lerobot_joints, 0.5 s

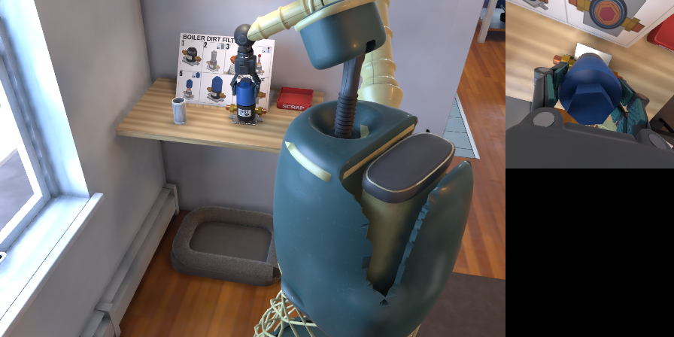R joints 140 38 25 100 126 61 83, 752 -349 132, 0 -1 -100, -80 -59 0, 78. Torso joints 609. Base. Camera -448 789 987, 57 -56 -60, -70 -71 0
{"j1.pos": 140.3, "j2.pos": 38.5, "j3.pos": 24.5, "j4.pos": 100.2, "j5.pos": 126.5, "j6.pos": 61.3, "j7.pos": 83.2, "grip.pos": 69, "t1.pos": 608.6, "forward.pos": 0.0, "left.pos": 0.0, "turn_left.pos": 0.0}

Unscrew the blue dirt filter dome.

{"j1.pos": 135.1, "j2.pos": 44.7, "j3.pos": 34.8, "j4.pos": 99.6, "j5.pos": 118.7, "j6.pos": 68.3, "j7.pos": 27.1, "grip.pos": 61, "t1.pos": 608.7, "forward.pos": 0.0, "left.pos": 0.0, "turn_left.pos": 0.0}
